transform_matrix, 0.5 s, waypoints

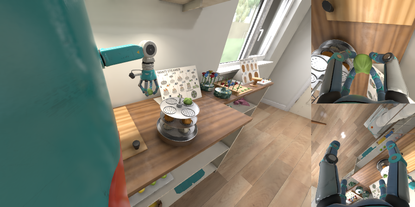R 412 -73 550, 0 0 -100, 0 100 0, 126, tips 0 -73 123, 72 0 123, 0 72 123, -72 0 123. L 352 555 220, 0 1 -100, -73 69 1, 43, tips 0 28 123, 30 0 123, 0 -29 123, -29 0 123. Base. Head 60 32. Camera 121 78 472, 42 74 -53, 87 -50 0
right matrix: -1.000 0.000 -0.002 0.412 0.000 1.000 0.000 -0.073 0.002 0.000 -1.000 0.550; gripper: 0.126; thumb: 0.000 -0.073 0.123; index: 0.072 0.000 0.123; middle: 0.000 0.072 0.123; ring: -0.072 0.000 0.123
left matrix: -0.689 -0.725 0.001 0.352 -0.725 0.689 0.010 0.555 -0.007 0.006 -1.000 0.220; gripper: 0.043; thumb: 0.000 0.028 0.123; index: 0.030 0.000 0.123; middle: 0.000 -0.029 0.123; ring: -0.029 0.000 0.123
base: 0.000 0.000 0.000
head: 1.048 0.557

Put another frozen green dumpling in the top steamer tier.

right matrix: -1.000 0.000 -0.003 0.412 0.000 1.000 0.000 -0.073 0.003 0.000 -1.000 0.550
left matrix: -0.689 -0.725 0.003 0.448 -0.725 0.689 0.008 0.495 -0.008 0.003 -1.000 0.234; gripper: 0.028; thumb: 0.000 0.025 0.123; index: 0.027 0.000 0.122; middle: 0.000 -0.026 0.122; ring: -0.027 0.000 0.123
head: 1.046 0.558
